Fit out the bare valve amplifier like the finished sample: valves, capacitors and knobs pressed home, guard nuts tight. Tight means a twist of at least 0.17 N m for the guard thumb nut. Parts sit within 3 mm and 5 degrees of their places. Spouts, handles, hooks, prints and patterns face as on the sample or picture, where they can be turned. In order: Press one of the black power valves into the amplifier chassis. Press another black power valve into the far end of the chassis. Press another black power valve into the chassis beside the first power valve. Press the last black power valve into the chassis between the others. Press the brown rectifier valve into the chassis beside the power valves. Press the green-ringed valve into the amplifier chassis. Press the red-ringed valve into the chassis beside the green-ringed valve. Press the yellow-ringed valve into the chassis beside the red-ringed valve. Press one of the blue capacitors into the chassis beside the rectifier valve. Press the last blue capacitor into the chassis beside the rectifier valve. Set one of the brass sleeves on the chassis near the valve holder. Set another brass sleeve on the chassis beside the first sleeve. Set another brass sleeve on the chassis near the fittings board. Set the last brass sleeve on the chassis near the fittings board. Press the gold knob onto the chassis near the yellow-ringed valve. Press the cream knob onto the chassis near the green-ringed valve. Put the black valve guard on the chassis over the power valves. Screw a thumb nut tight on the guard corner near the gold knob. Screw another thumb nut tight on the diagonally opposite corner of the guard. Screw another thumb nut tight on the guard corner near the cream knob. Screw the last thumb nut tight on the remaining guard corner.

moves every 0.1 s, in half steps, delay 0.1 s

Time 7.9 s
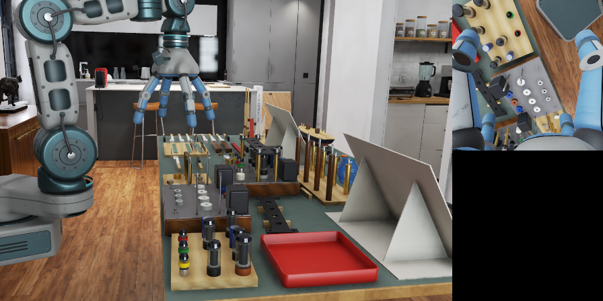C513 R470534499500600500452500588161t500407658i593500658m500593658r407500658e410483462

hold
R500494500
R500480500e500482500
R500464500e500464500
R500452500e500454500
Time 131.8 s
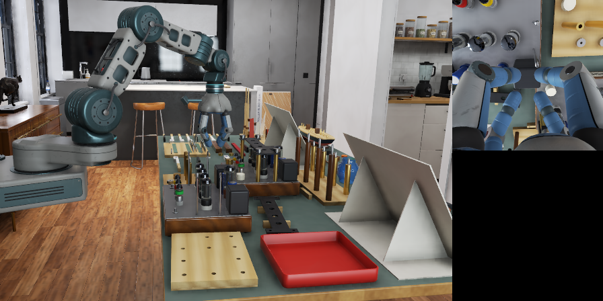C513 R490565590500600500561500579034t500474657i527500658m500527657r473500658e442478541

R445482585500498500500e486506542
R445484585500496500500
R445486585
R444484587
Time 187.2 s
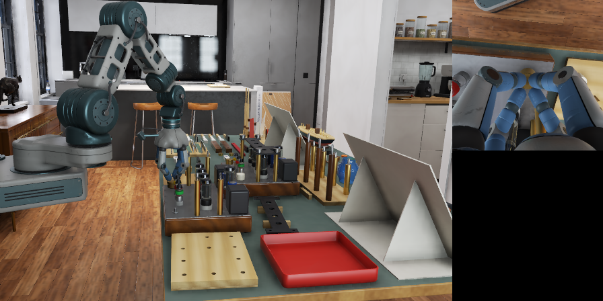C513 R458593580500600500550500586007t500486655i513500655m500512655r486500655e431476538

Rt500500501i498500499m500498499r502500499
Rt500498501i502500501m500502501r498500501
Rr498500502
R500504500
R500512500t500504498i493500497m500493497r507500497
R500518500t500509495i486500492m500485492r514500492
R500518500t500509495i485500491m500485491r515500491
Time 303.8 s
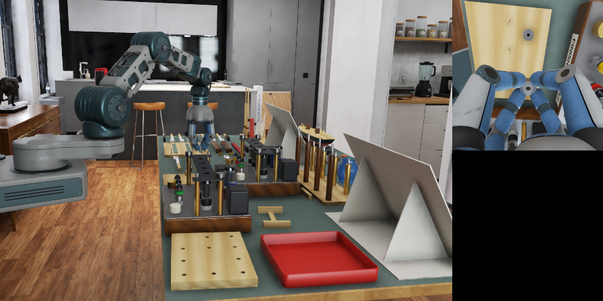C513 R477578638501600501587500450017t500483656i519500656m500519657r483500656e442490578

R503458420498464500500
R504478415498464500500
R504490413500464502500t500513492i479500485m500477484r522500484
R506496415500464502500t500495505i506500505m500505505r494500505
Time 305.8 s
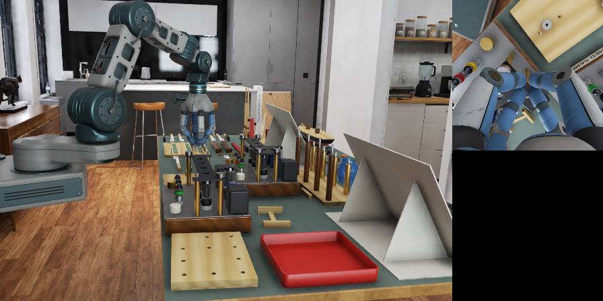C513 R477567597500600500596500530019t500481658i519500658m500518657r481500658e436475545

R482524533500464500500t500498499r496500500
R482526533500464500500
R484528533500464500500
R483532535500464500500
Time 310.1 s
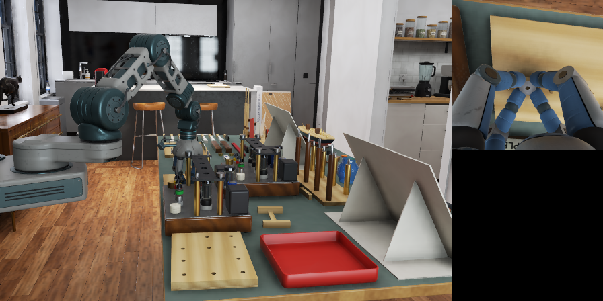C513 R467607617500600500549500587017t500482656i518500658m500518657r482500658e443494571

R500400498498498500500
R501392494498496500500
R501394488500492500500
R505402470500484500500
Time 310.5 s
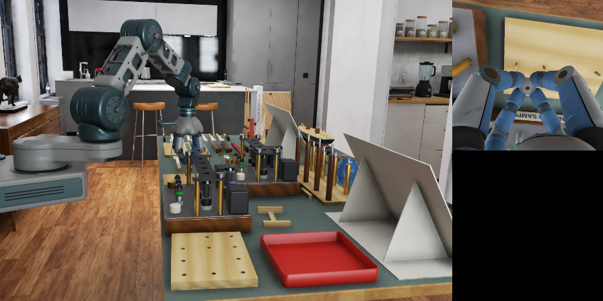C513 R468586616501600500547500588017t500482656i518500658m500518657r482500658e438484563

R507414452498474501500
R508434440498468501500
R511454435500464500500
R512474431500462500500
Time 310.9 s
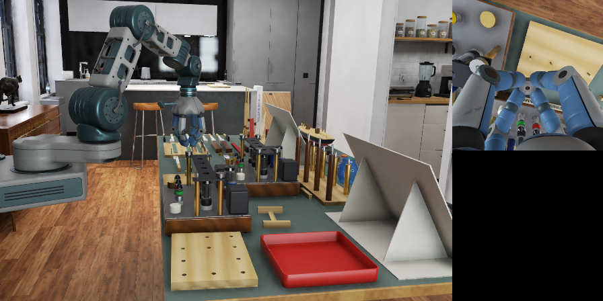C513 R469569606500600500529500596017t500482656i518500658m500518657r482500658e434476551

R510484431498464500500
R510490432498464500500
R510494432500464500500t500521488
R510496432500464502500
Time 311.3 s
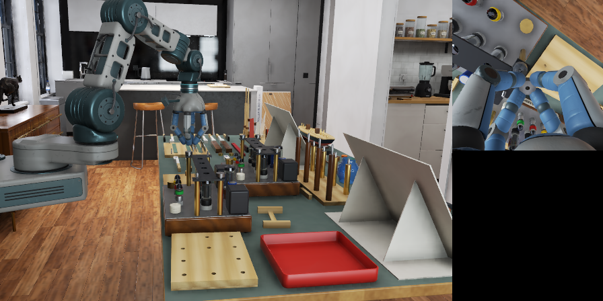C513 R471566591501600500503500600017t500482656i518500658m500518657r482500658e432473539

R510496432498464501500
R512496433498464500500
R512496433500464500500
R510494431500464500500
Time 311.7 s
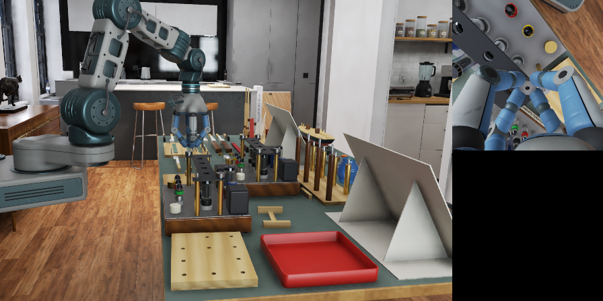C513 R474565577500600500476500597017t500482656i518500658m500518657r482500658e430471529

R510496431498464500500
R510494432498462500500
R510496432500462500500
R510496432500464500500
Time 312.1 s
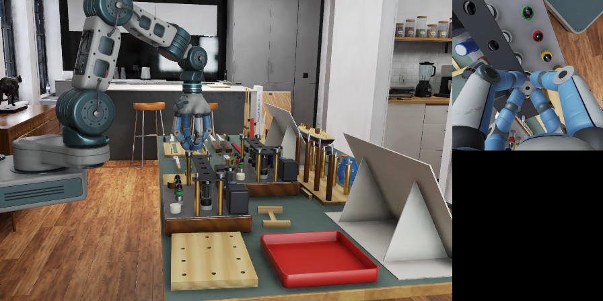C513 R476564562500600500450500587017t500482656i518500658m500518657r482500658e427469520

R510496432498464500500
R512494433498464500500
R512494431500464500500
R510496431500464500500
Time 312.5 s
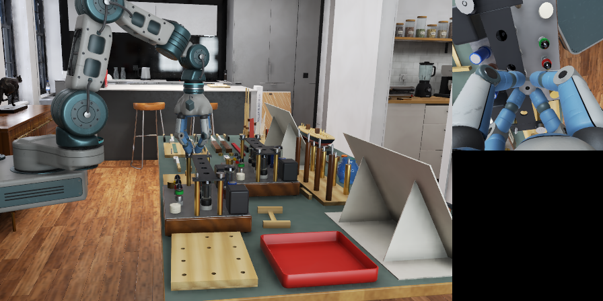C513 R478563548500600500429500571017t500482656i518500658m500518657r482500658e423469512

R510496432498464500500
R510498434498464500500
R510500432500464500500
R510506431500462500500e495506468
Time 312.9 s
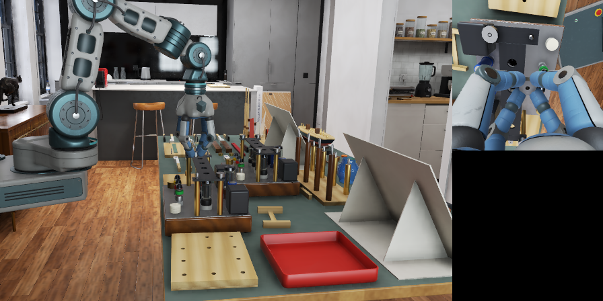C513 R480563533500600500413500549017t500482656i518500658m500518657r482500658e420468506

R511514435500464500500i465499475m500468477r534499476
R508524449500472500500
R506530466498480500500
R502522484t500520489i465499476m500468478r534499476
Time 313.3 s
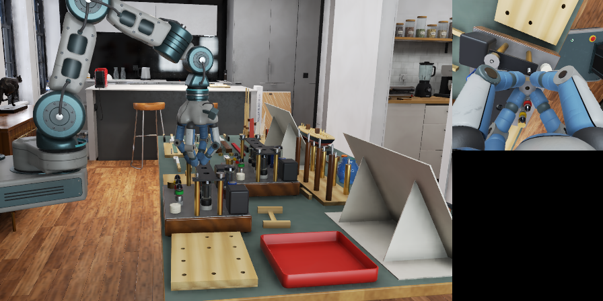C513 R482566521500600500404500528017t500482656i518500657m500517657r482500657e420469500

hold
R500500500500500500500
hold
R500500500i465499476r534499477
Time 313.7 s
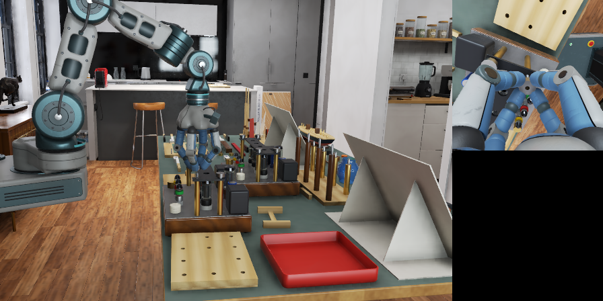C513 R482568520500600500403500525017t500482656i518500657m500517657r482500657e421470500

R498504500i465499476r534499477
R498508500i465499476r534499476
R500510502i465499476r534499476
R500510502i465499476r534499476
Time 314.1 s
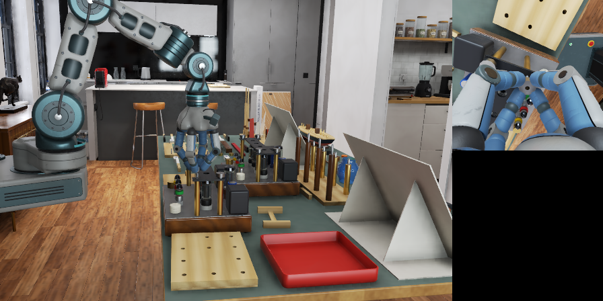C513 R482569520500600500403500525017t500482656i518500657m500517657r482500657e422470500

R500508500i465499476r534499476
R500508500i465499476r534499476
R500510500i465498476r534498476
R500510500i465498476r534498476
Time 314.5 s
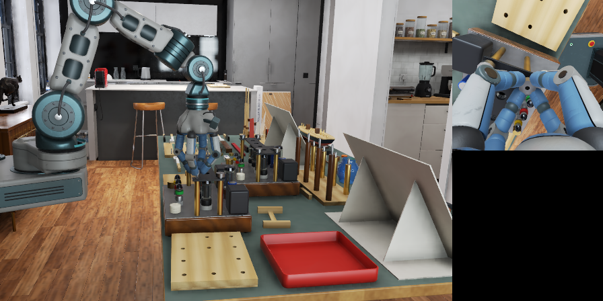C513 R482572520500600500403500525017t500482656i518500657m500517657r482500657e422470500

R500510500i465498476r534498476
R500510500i465498476r534498476
Ri465498476r534498476
R500502500i465498476r534498476
